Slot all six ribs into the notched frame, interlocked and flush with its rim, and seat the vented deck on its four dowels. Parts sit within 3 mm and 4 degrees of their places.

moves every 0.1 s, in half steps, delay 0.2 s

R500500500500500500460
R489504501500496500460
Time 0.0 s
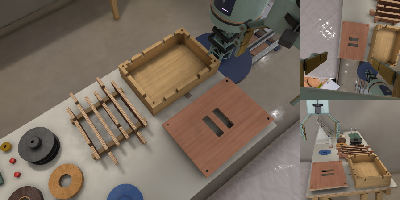C563 R575630330500600500443500582176e597481427

R470512502500490500460
R448522501500480500460
R428530503500472500460
R414534505500468500460
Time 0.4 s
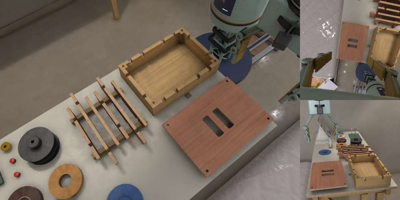C563 R571632331500600500438500578142e596482427

R407534504500466500460
R407536504499464502460
R407538504497464503460
R408536505499466504460
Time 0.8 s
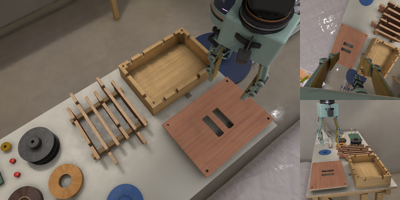C563 R552639331501600501420501560084e585486422

R407536504499466504463
R407536504499464504500
R407536504499464504500
R405536503497466503500
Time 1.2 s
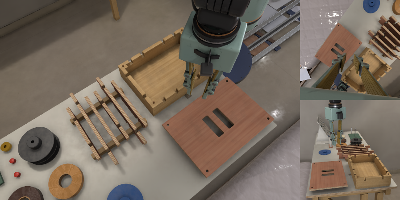C563 R531647332501600500407501536027e573492418

R407536504499466502500
R407536504499464504500
R408538502499464504500
R407538504499466504500
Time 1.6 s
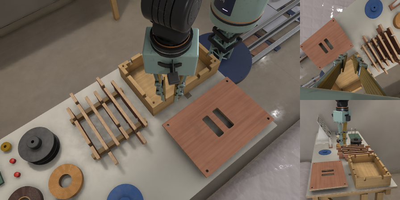C563 R511655333502600501400502509025e560500415

R404536504497466503500
R407536504497464503500
R407536504499464504500
R408538502498466506500
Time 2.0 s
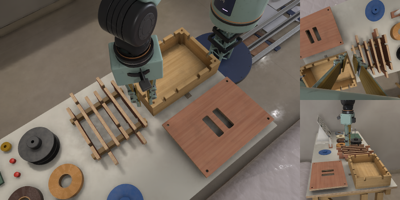C563 R490663334502600501402502481025e546510412

R408540502496466505500
R415542503497466503500
R428546503499470504500
R448542501499478504500
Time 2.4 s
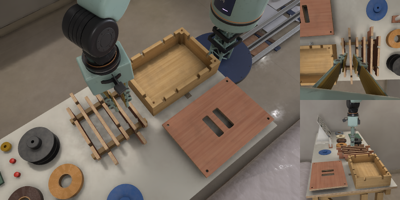C563 R470672335502600500410502455025e533521410

R469538500499488504500
R486528499498494506500
R496518499
R502508501
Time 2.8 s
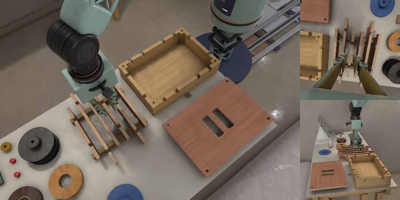C563 R459681336502600501418502443025e524531408

R501504498
R501500498
hold
hold
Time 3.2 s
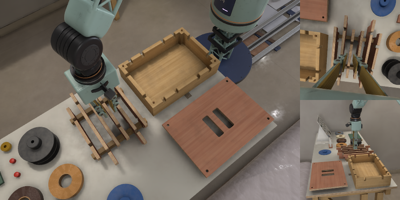C563 R459683335500600500418500442025e524531408

R500508500
R500522500
R500532500
R500536500
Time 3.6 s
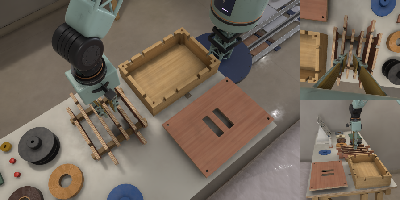C563 R459684335500600500418500442025e524532408

R498530499
R500522500
R500512500
hold
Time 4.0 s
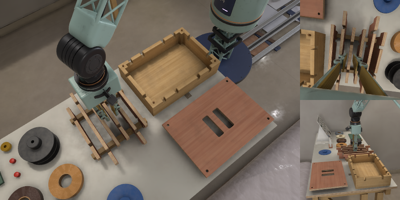C563 R459691335500600500418500442025e523536406

hold
R500500500500500500475
hold
hold
hold
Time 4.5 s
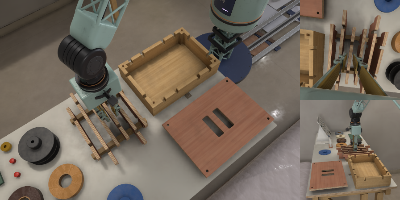C563 R459692335500600500418500442025e522537406

hold
hold
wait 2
R500484500
R500466500
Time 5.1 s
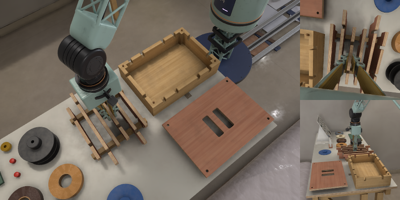C563 R459692335500600500418500442011e522537406

R502440501
R502424501
R509410508
R520412516
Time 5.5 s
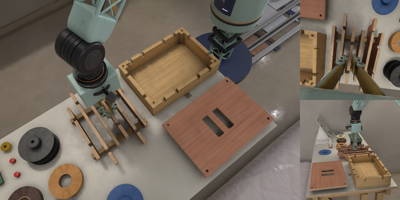C563 R459685335499600500418499442011e524532407

R544434538
R565462556
R576484565
R579492567
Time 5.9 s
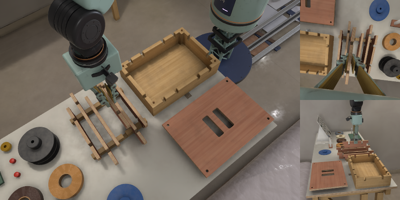C563 R464667340499600499418499442011e531519414

R580498570
R580500570
R579500567
R579500567
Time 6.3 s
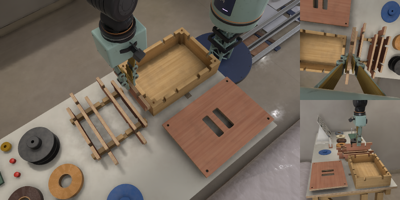C563 R481665355498600498418497443011e542503424

R579500567
R580498570
R580500570
R579500567
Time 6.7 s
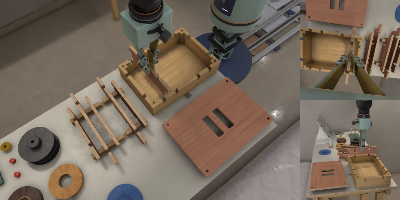C563 R499665370498600498418497442011e551493431

R578502566
R575504563
R562512553
R547520541
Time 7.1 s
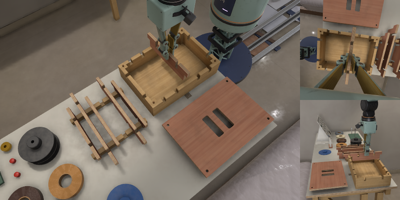C563 R517666385498600499418498442011e560484439

R527526524
R512526510
R503520503
R500512500
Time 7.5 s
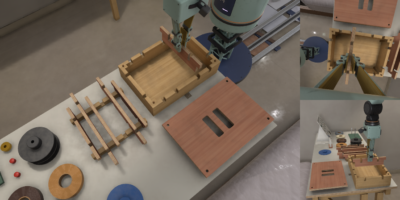C563 R527669394499600499418498443011e563482441

R500504500
hold
hold
R500500500
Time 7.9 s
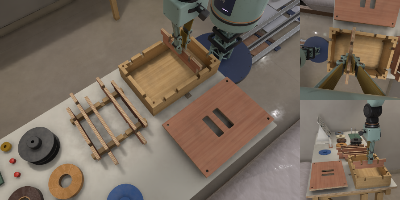C563 R528673394500600500418500442011e562484439

R500504500
R500508500
R500512500
R500512500
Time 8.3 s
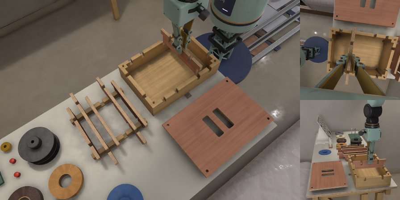C563 R528673394500600500418500442011e562484438

R500510500
R500510500
R500510500
R500510500
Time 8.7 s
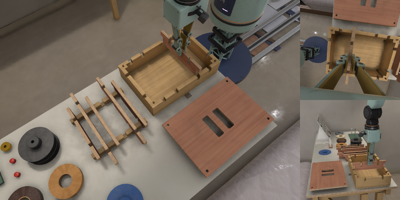C563 R528676394500600500418500442011e560486437

R500510500
R500510500
R500510500
R500510500
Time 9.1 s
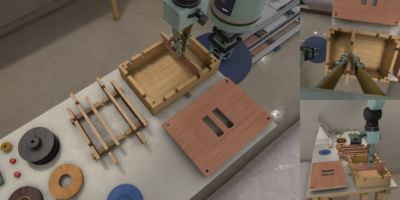C563 R528678395500600500418500442011e559487435

R500512500
R500512500
R500510500
R500510500
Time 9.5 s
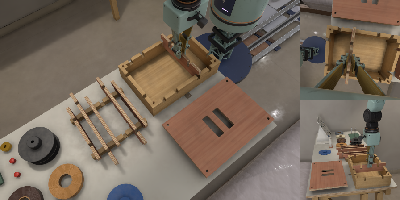C563 R528681395500600500418500442011e558489433

R500510500
R498510499
R500510500
R500510500
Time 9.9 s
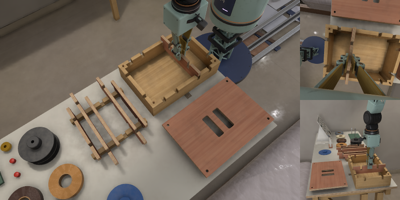C563 R528683394500600500418500442011e556490432

R500510500
R500510500
R500512500
R500510500
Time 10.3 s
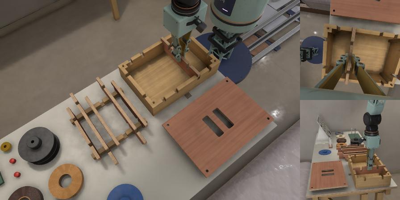C563 R528686394500600500418500442011e555492430

R500510500
R502508501
R500508500
hold
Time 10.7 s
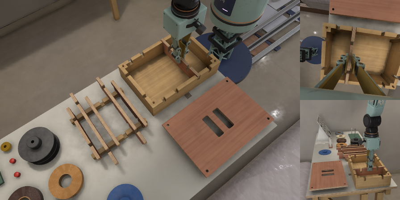C563 R528688394500600500418500442011e554493428

hold
R500502500500500500514
hold
hold
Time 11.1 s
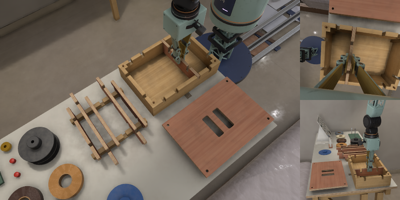C563 R528689394500600500418500442011e553494428

hold
R500496500
R500480500
R498462499
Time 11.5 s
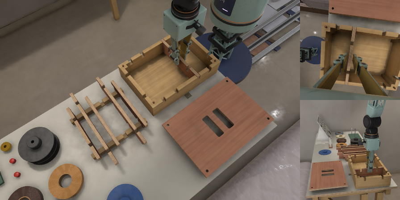C563 R528689394500600500418500442025e553494428

R489444491
R474440479
R449458458
R428482439
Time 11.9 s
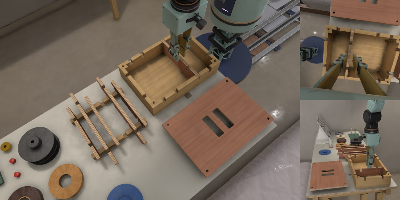C563 R526680393499600500418499442025e557489433

R419500432
R418502433
R416502432
R416502432
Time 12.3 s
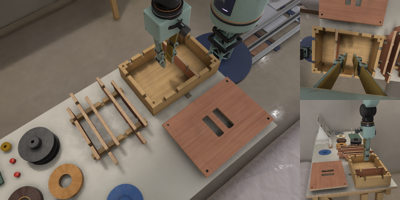C563 R511675380501600501418501442025e553492432

R416500432
R417502435
R418502433
R416502432
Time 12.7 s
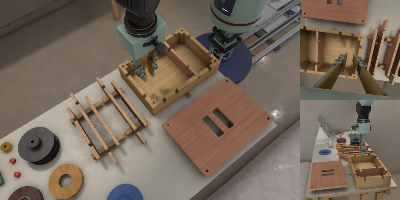C563 R493675365501600502418502442025e544501425

R416502432
R416504432
R418504433
R418504433
